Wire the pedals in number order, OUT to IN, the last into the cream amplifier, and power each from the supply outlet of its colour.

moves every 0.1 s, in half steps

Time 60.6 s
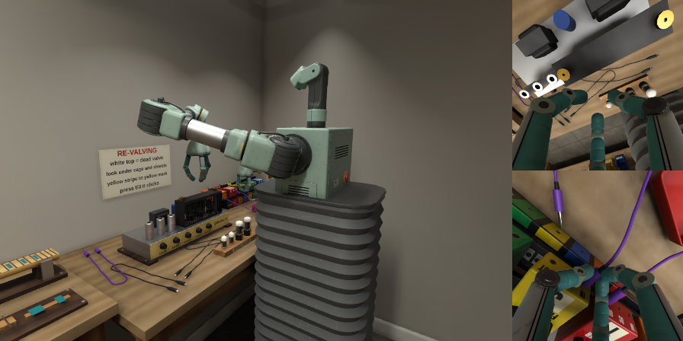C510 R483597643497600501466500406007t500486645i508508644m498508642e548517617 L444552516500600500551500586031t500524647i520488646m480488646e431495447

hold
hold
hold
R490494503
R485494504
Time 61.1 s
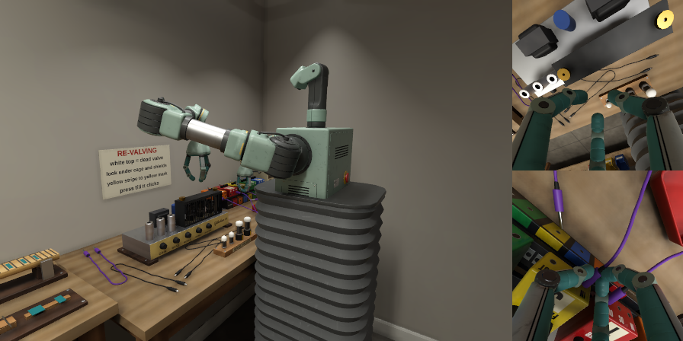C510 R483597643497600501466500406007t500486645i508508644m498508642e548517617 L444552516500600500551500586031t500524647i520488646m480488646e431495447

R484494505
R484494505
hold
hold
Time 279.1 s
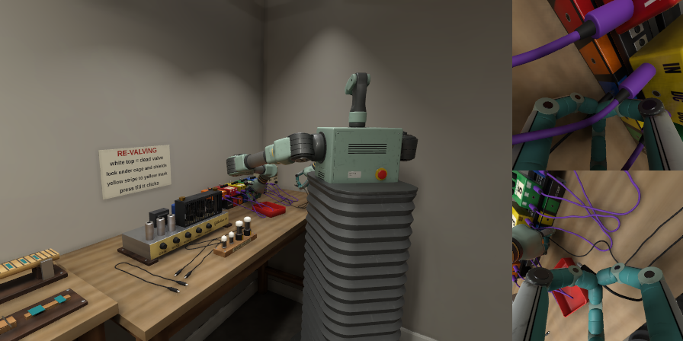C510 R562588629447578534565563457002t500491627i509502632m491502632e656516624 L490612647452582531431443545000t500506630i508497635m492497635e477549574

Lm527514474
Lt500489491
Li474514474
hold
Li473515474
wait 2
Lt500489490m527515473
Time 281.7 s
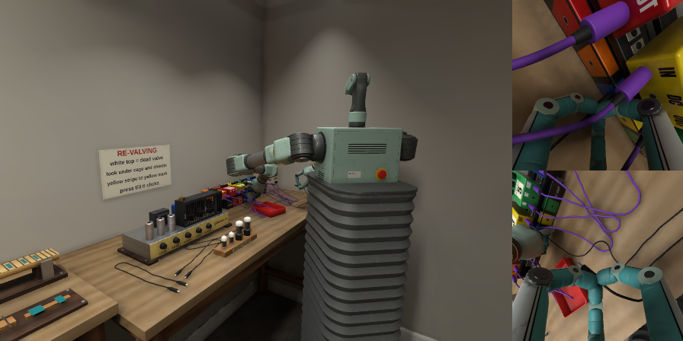C510 R562588629447578534565563457002t500491627i509502632m491502632e656516625 L490612648452582531431443544000t500505631i508497636m492497636e477550574

hold
hold
hold
R498496507 Lt500488490i473513474
R491496522 L497496500t500493493i480509481m520510481
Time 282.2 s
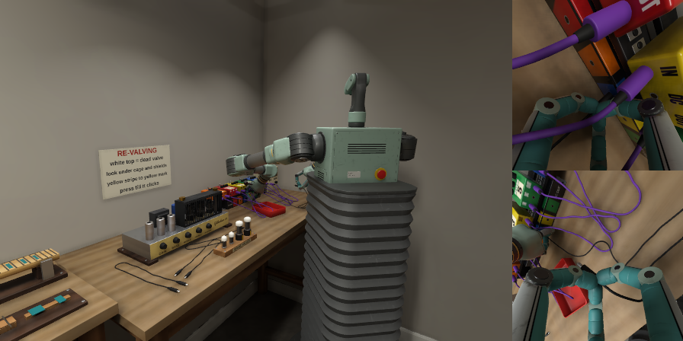C510 R562588629447578534565563457002t500491627i509502632m491502632e656516625 L490612647451582531431442544000t500506631i508497636m492497636e477550574

R478494544 L499496498t500502499i494501492m506502492
R468494564 L500496497t500509502i504495497m496495497
R456494588e463498500 L505496494t500509502i506494497m494494497
R449492606e454496499 L513496490t500504502i503496498m497496498
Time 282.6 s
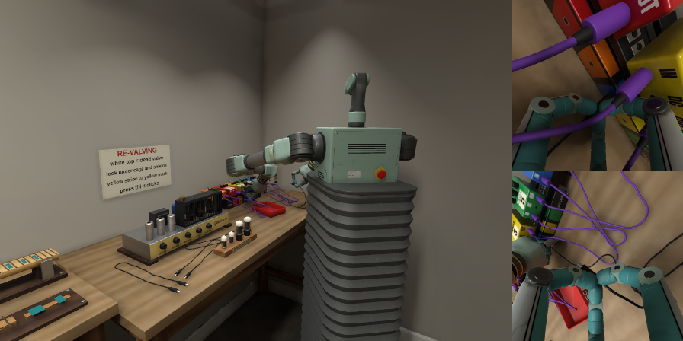C510 R557588639448578534565563457002t500491627i509502632m491502632e653516625 L490612647451582531431442543009t500513632i510494632m489494632e477550574

R445490616e439502498 L516494488t500508501i510493499m490493499
R443490620i488496491e432508496 L519494488t500515501i515491500m482489499
R441488622t500502500i487496490m513496490 L519490488t500519504i521488508m479488508
R443488620t500503499i486495488m514495488 L520488487t500517508i517491511m483491511
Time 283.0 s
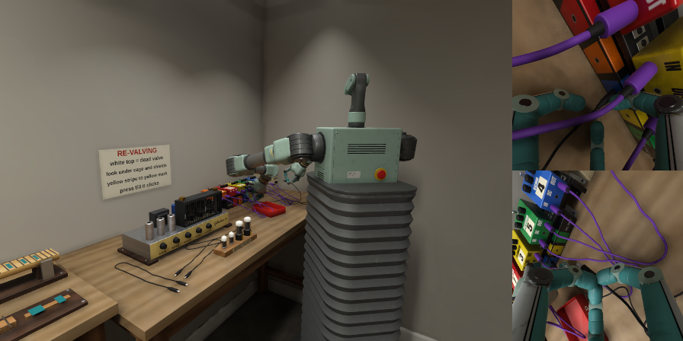C510 R547587658448578534566562457002t500491627i509502632m491502632e643516624 L492612646451582531431442544042t500528634i525485633m474484633e477550574

R447488610i485494488m515494488 L521488484t500513508m491495509
R455490594 L521486484
R467492570 L519484486
R479494548 L519480488t500501501
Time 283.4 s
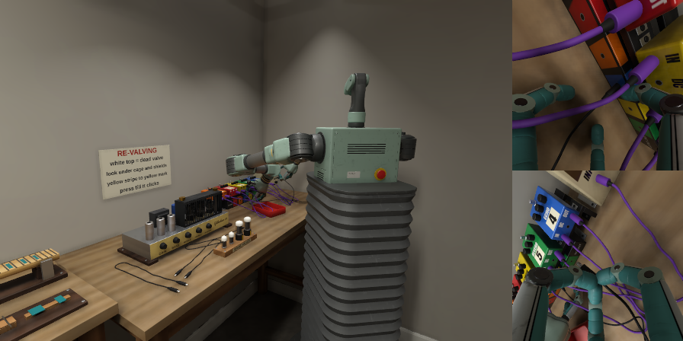C510 R538586675448578534565562457002t500491627i509502632m491502632e630521622 L495610644451582531431442544065t500540642i535480642m465479642e477549574

R489496526 L517478490
L517476490
L514476489
R503496498 L514476489m500500501
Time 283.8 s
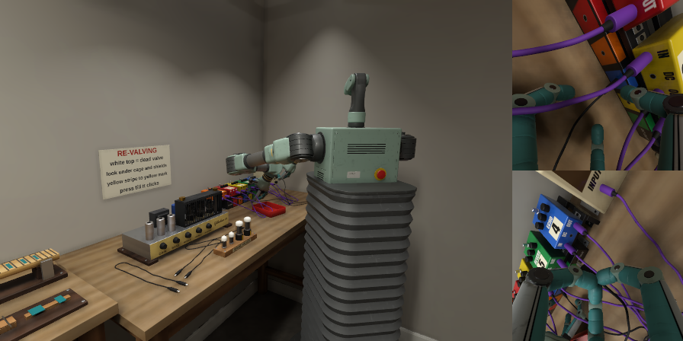C510 R537586679447578534565563457002t500491627i509502632m491502632e626524621 L497607643451582531431442543065t500540643i535480642m465479642e477548575

L513476490
L513476490m500501501
L513476490
L514476489
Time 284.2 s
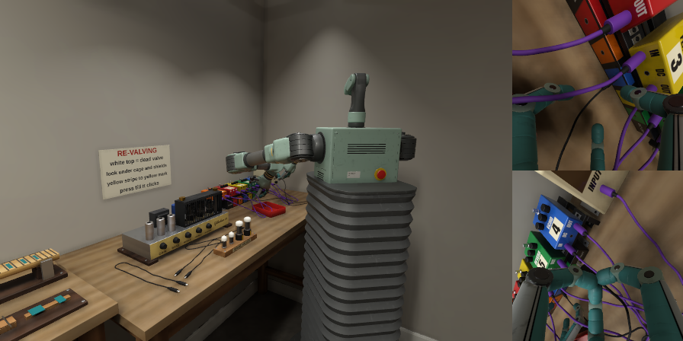C510 R537586679447578534565563457002t500491627i509502632m491502632e626524621 L499604641451581531431442544065t500540643i535480642m465480643e477546575

L513478490
L512478493t500498498i496502495m503502495
L511478494t500491493i489506490m510505489
L506476495t500488490i490506491
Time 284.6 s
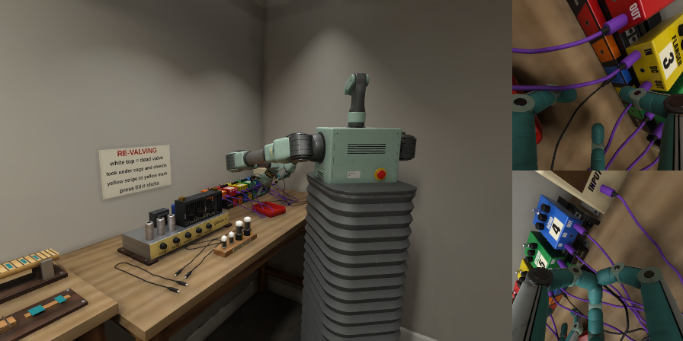C510 R537586679447578534565563457002t500491627i509502632m491502632e626524621 L500601640451581531431442543056t500537640i530482638m469483638e477544576

L506466495i491505495m509505494
L505454494t500495496i492505498m508505498
L507434492501500502500i495503500m509506500
L510416490504500502500t500497500i496503500m504503500
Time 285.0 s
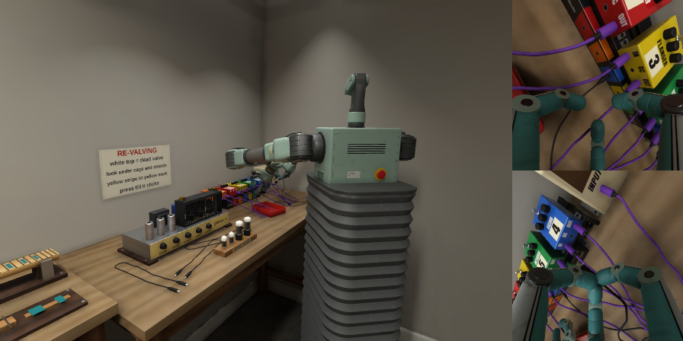C510 R537586679447578534565563457002t500491627i509502632m491502632e626524621 L501595640451582531431442544033t500527633i520488633m480489633e476541577

L512398486508500501500t500495500i496503500m504502500
L514382479511500502500t500494500i496502500
L515370474514500502500
L516362471517500502500t500496500
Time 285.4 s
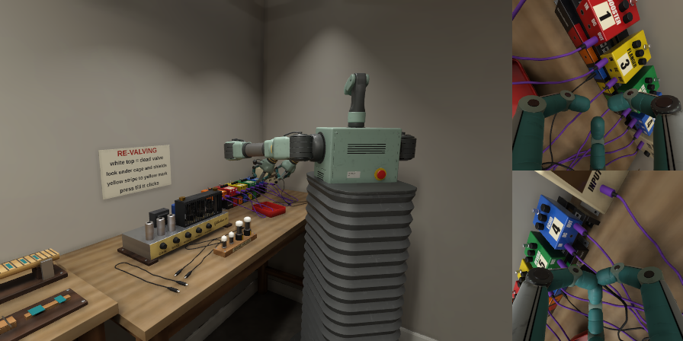C510 R537586679447578534565563457002t500491627i509502632m491502632e626524621 L503577637450579536432439540023t500522633i516491633m484491633e474529577

L514368472517500502500t500500499i498501499m502501499
L514382475517500502500t500496498i493504496m507504496
L512408479512500503500t500499500i498502499m502501499
L509434486508498501500t500494498i494504496m506504496
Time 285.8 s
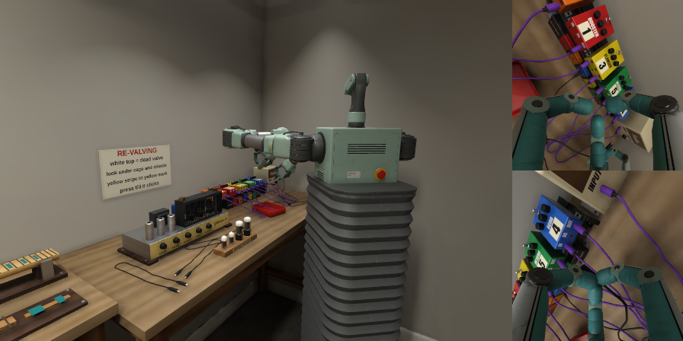C510 R537585679447578534565563457002t500491627i509502632m491502632e626524621 L505558634450575543433435534015t500519631i512493631m488493630e473514575

L506462491t500499501i504498502m497498502
Lt500500501
L505492496501500502500
hold
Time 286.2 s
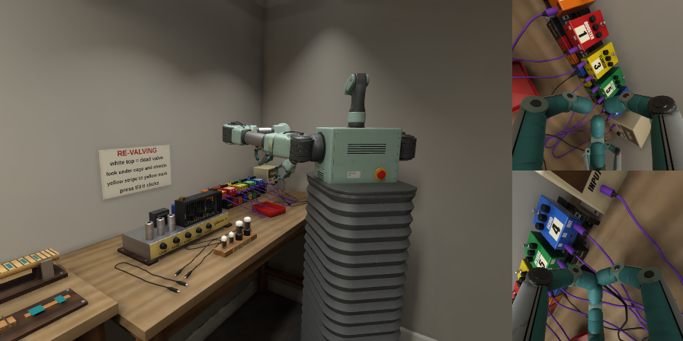C510 R537586679447578534565563457002t500491627i509502632m491502632e626524621 L505553633449574544432434533018t500518632i515492632m486492632e473511575

hold
L503496498
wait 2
R506496495
hold
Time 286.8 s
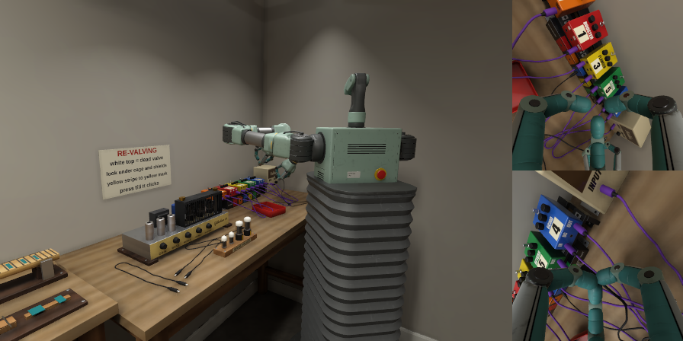C510 R537586679447578534565563457002t500491627i509502632m491502632e626524621 L505553633449574544433434533019t500518632i516491632m485491632e473510575

hold
R504496495
hold
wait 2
R506496498 B500500501
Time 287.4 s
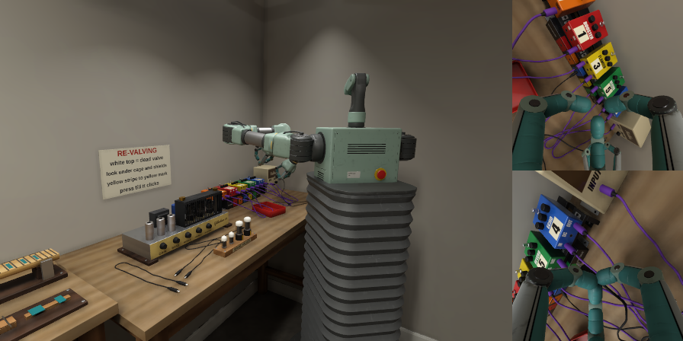C510 R537585679447578534565563457002t500491627i509502632m491502632e627523621 L505553633449574544433434533019t500518632i516491632m485491632e473510575

R510496500 B499500502
R515496504500502500500 B499500504
R520496503 B499500506
R525496506500504500500 B499500508
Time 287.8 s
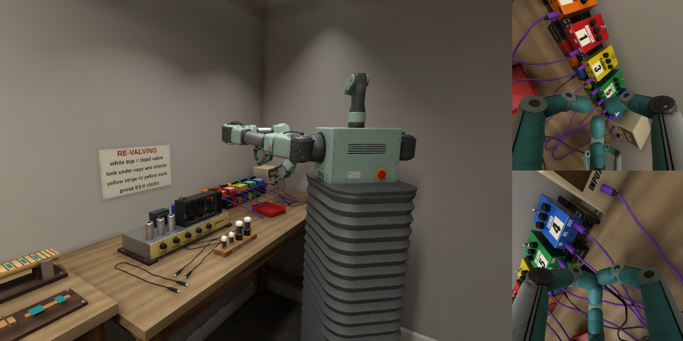C510 R537585678447578534565563458002t500491627i509502632m491502632e627523621 L503553631448574544432434532019t500518632i516491632m485491632e473510573

R530496510500506500500 B498501510
R534496512 B498501511
R538496514500506500500 B498501512
R545496516500508500500 B498500514
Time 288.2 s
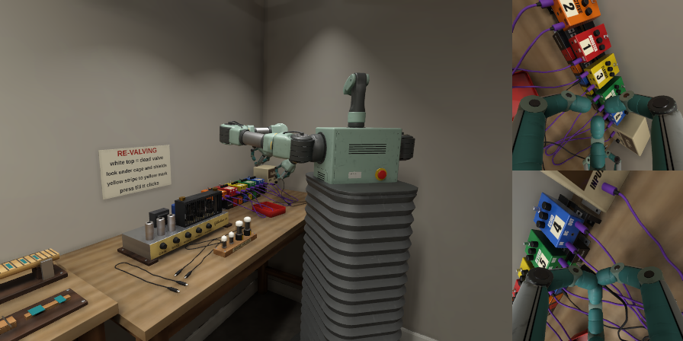C510 R536585678447578534566563458002t500491627i509502632m491502632e627523622 L499553627447574542431434529019t500518632i516491632m485491632e471511568

R550498520500508500500 B497500516
R554496522501510502500 B497500517
R557496522501510502500 B497501518
R558496524500510500500 B496501519
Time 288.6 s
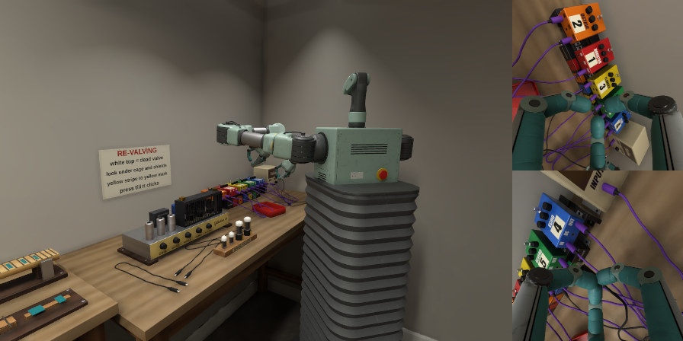C510 R536585678447578534565563458002t500491627i509502632m491502632e627522624 L494553620445574539430434526019t500518632i516491632m485491632e468510560

R562498526500510500500 B496501521
R566498528500510500500 B496501522
R570496530500512500500 B496501522
R572498533500512500500 B496501522
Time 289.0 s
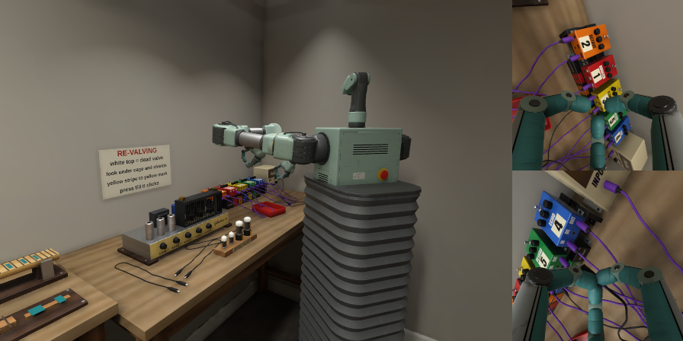C510 R535585678447578534565563458002t500491627i509502632m491502632e628521626 L487553611442574535428434521019t500518632i516491632m485491632e465511550

R575496534500512500500 B496501524
R575498534500512500500 B496501525
R575496534500512500500 B495501525
R577496532502512499500 B495501524
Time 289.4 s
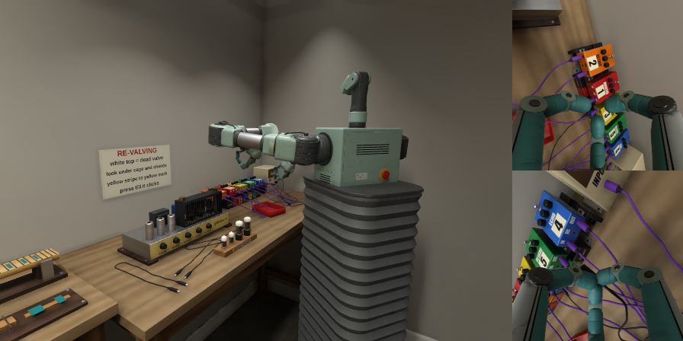C510 R535586678447578533566563458002t500491627i509502632m491502632e628520628 L480553601440574531427434516019t500518632i516491632m485491632e463511538

R578496534500514500500 B495501525
R579496536500514500500 B496501525
R579498536500514500500 B496501525
R578498537500512500500e548494507 B496501524
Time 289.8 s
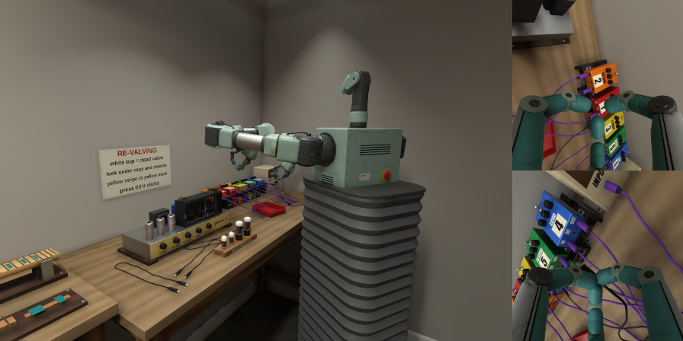C510 R535585677447578534566563458002t500491627i509502632m491502632e629519630 L474553590438574527426434511019t500518632i516491632m485491632e462511526

R576498535500512500500 B496501524
R575496534500512500500 B496501524
R573496530500512500500 B495501523
R571498532500512500500 B495501522
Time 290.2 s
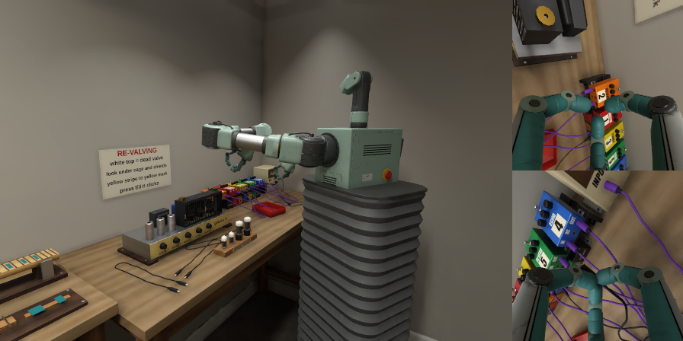C510 R535585677447578534566563458002t500491627i509502632m491502632e629517632 L469553579436574522425434505019t500518632i516491632m485491632e461511514

R569498528500512500500 B496501521
R566498531500512500500 B497501521
R562498529500510500500 B497501520
R558498527500510500500 B497500518
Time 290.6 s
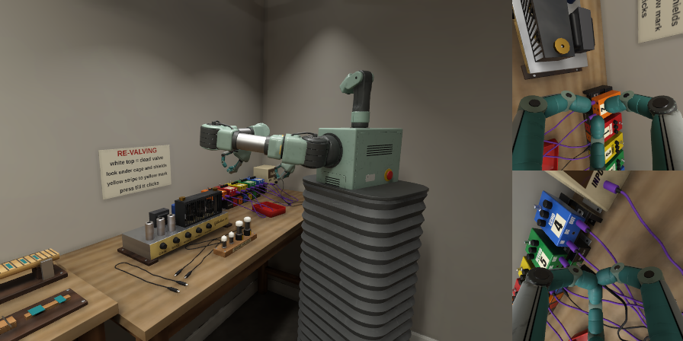C510 R535585678447578534566563458002t500491627i509502632m491502632e629517633 L466553570435574518425434501019t500518632i516491632m485491632e461511504

R554496525500510500500 B497500517
R551496522500508500500 B497501516
R547496520500508500500 B497501514
R540496517 B497501512
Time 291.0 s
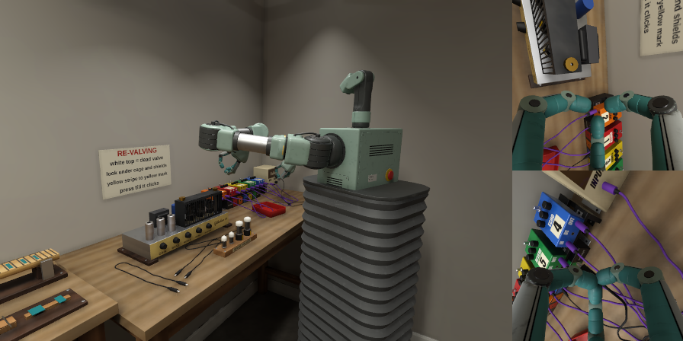C510 R536585678447578534565563458002t500491627i509502632m491502632e630516634 L464553562434574515425434498019t500518632i516491632m485491632e462511497

R536498515500506500500 B498500511
R532498513 B499500510
R527498512500504500500 B499500508
R522498509500504500500 B499501506
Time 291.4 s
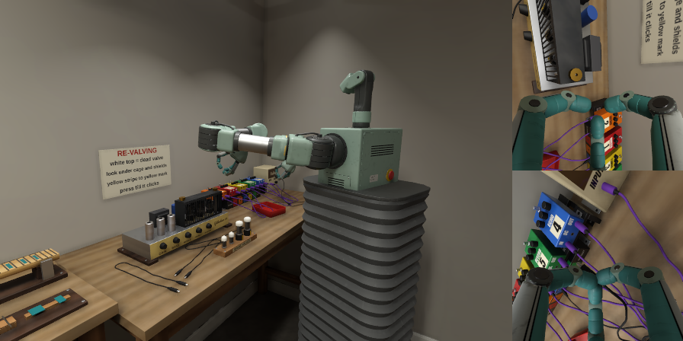C510 R536585678447578534565563458002t500491627i509502632m491502632e630517634 L462553558434574514425434496019t500518632i516491632m485491632e463511492

R516496505 B499500504
R513496500
hold
hold
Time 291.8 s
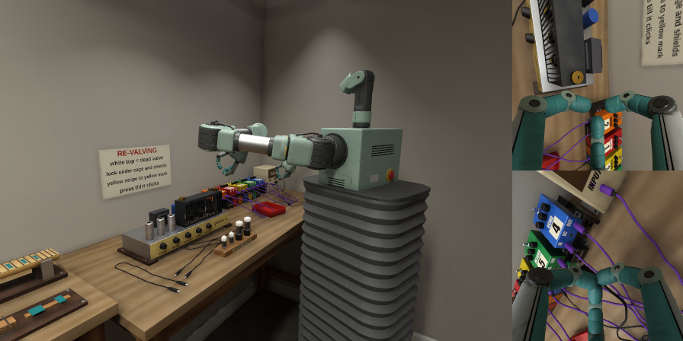C510 R537585678447578534565563458002t500491627i509502632m491502632e631516635 L462553557434574513425434495019t500518632i516491632m485491632e463511491

hold
hold
hold
hold
R500498497503500498500 L503496498499500498500
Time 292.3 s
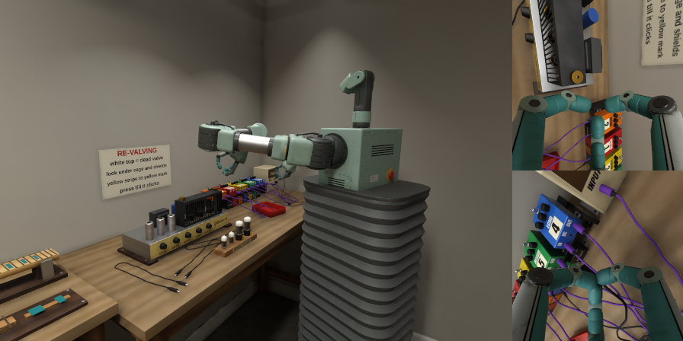C510 R537585678447578534565563457002t500491627i509502632m491502632e631516635 L462553557434574513425434495019t500518632i516491632m485491632e463511491

R497500500508500494500 L503496498495500496500
R491504502515500486500 L502496499490500493500
R486506505523498480500 L503496500487500490500
R480508507531498474500 L503498500485500486500
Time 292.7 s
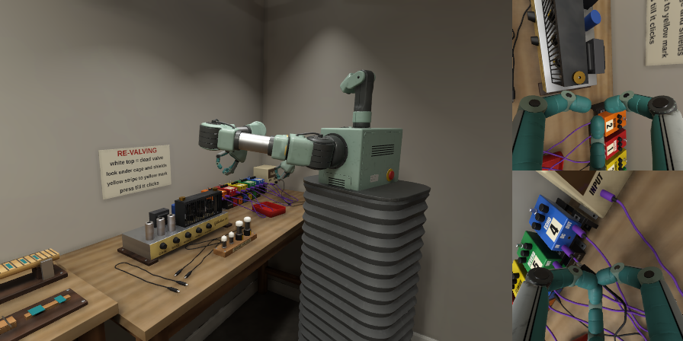C510 R536586680453578540570561463002t500491627i509502632m491502632e628515634 L462553557437577509423437499019t500518632i516491632m485491632e463510491

R478512507537498472500 L503498500485500486500
R476512508541500472500 L502496499486500488500
R477512510543500470500 L502496499488500491500
R477512510544500472500
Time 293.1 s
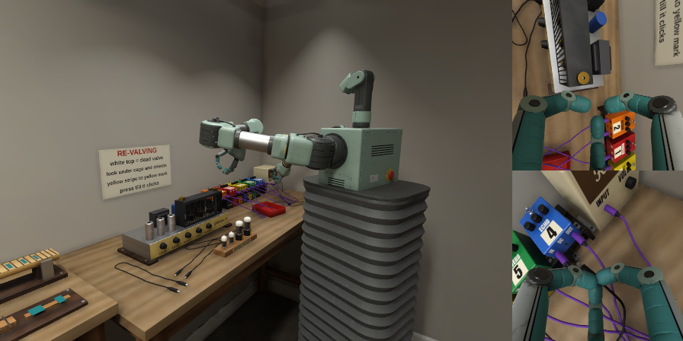C510 R532589682465574557580555477002t500491627i509502632m491502632e616514632 L462553557442581503419442503019t500518632i516491632m485491632e464508493

R479512508544498472500
R480516507542498476500
R482518509540498477500
R478524511535500484500
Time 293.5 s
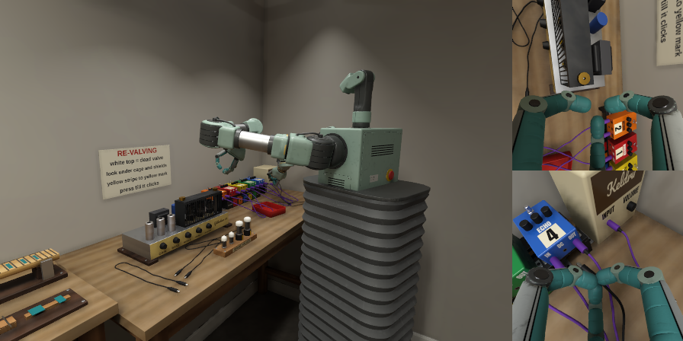C510 R529592684474563573587548490002t500491627i509502632m491502632e604516628 L462553557442582502418442504019t500518632i516491632m485491632e464507494

R475532514528500487500 L504496499
R474536515518500491500
R475538516511500494500
R480530513
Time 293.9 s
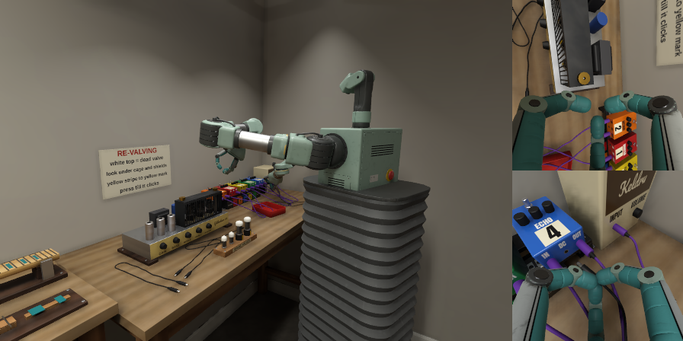C510 R524598687477556580590544494002t500491627i509502632m491502632e595524623 L462553557442582502418442504019t500518632i516491632m485491632e464507494

R487522510t500506498i483494487m517494487
R492512503
hold
R502500499t500504499i484494488m515494488
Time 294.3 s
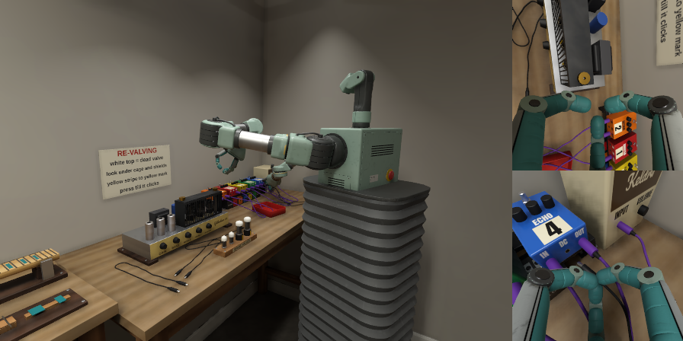C510 R522600688478556580590544495001t500492628i509502633m491502633e592528622 L462553557442582502418442504019t500518632i516491632m485491632e464507494

hold
hold
Rt500505498m516494488
hold
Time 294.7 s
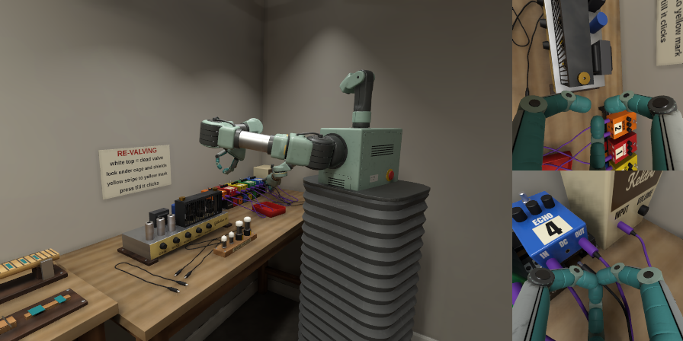C510 R522600688477556580590544495001t500492629i509502633m491502633e592528622 L462553557442582502418442504019t500518632i516491632m485491632e464507494

R502498499
hold
Ri483493487
hold
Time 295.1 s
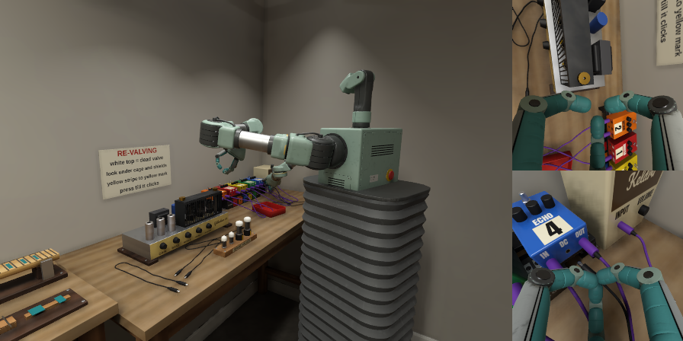C510 R522600688477556580590544495001t500492629i509502633m491502633e592528622 L462553557442582502418442504019t500518632i516491632m485491632e464507494

hold
R498496501501500502500
R494494502t500504498i485494489m515495489
R489494506504502502500m514495489
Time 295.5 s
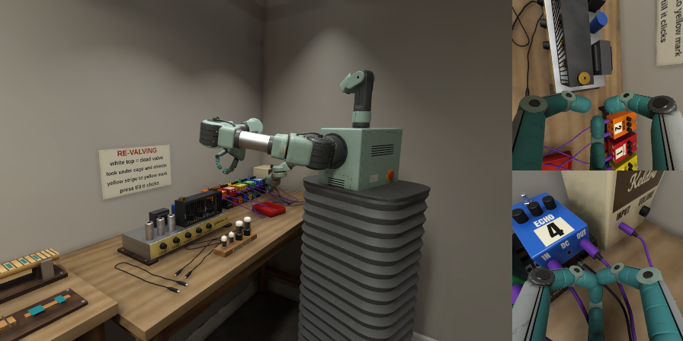C510 R521600689477555580590544495001t500492629i509502634m491502634e591529621 L462553557442582502418442504019t500518632i516491632m485491632e464507494

R485492506
R485492506502502503500
R488492507
hold
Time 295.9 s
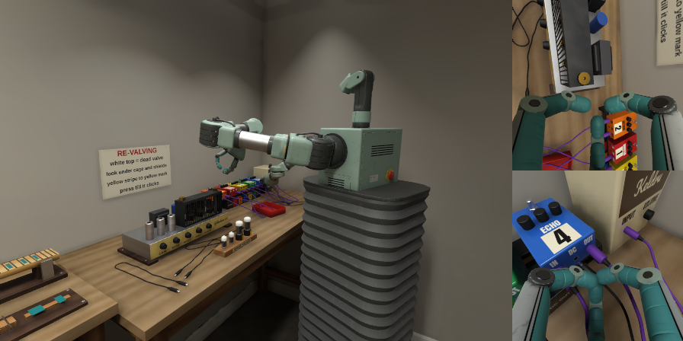C510 R518600690477554581589545495001t500492629i508502634m491502634e589531619 L462553557442582502418442504019t500518632i516491632m485491632e464507494

hold
hold
hold
R504498499499500498500
R503498500498498497500
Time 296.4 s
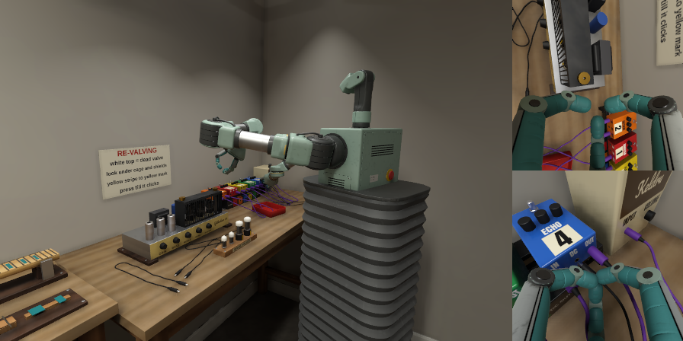C510 R518599690477555581589545495001t500492629i508502634m491502634e588531619 L462553557442582502418442504019t500518632i516491632m485491632e464507494

R500498503
R496498505
R494498505
R494496505
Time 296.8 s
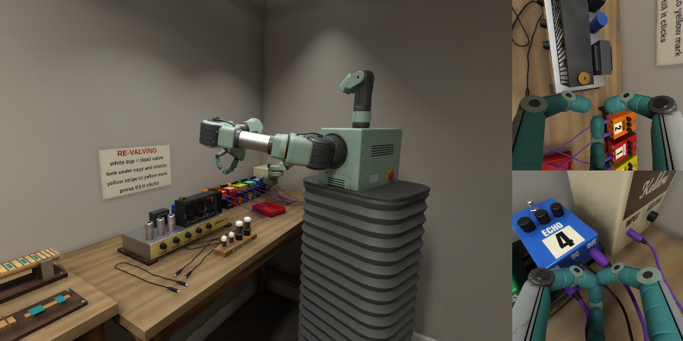C510 R517600691477555580590544495001t500492629i508502634m491502634e587532618 L462553557442582502418442504019t500518632i516491632m485491632e464507494

hold
R498496501t500505498i484494488m516494488
Rt500506497i482493486m517493486
Rt500507496i481492484m519492484
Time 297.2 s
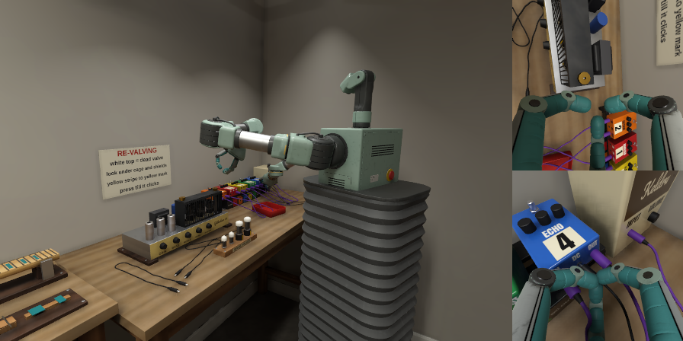C510 R517600692477555580590544495001t500493629i508502634m491503634e587533618 L463553557442582502418442504019t500518632i516491632m485491632e464507494

hold
hold
R490490497t500510493i477489478m523489479
R480486497i476489478m524489478
R473484498t500510493i476488477m524488477
